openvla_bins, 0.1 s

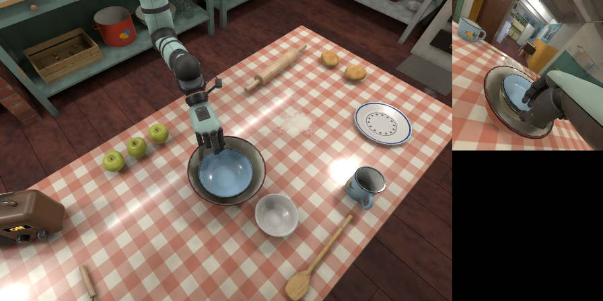R -30 -13 743, 11 73 67, 38 59 -71, 15, tips 15 32 124, 22 62 125, 5 61 125, -11 40 65, -27 38 59. Base. Camera 717, 0 -53 -85

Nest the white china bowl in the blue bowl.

130 125 120 117 134 126 50 128 128 128 128 128 128 128 128 128 128 128 128 128 128 128 128 128 128
